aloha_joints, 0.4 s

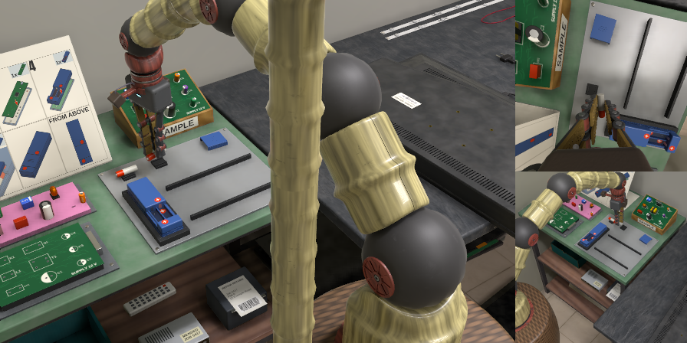R joints -14 47 18 61 -1 53 78, 770 184 72, 3 0 -100, -89 -45 -3, 14. Torso joints 302. Base. Camera -466 390 965, 74 -27 -62, -35 -94 -2
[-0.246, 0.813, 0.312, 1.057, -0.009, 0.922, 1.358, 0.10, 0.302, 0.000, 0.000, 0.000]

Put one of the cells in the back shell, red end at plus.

[-0.326, 0.524, 0.468, 1.389, -0.025, 0.669, 0.652, 0.09, 0.302, 0.000, 0.000, 0.000]
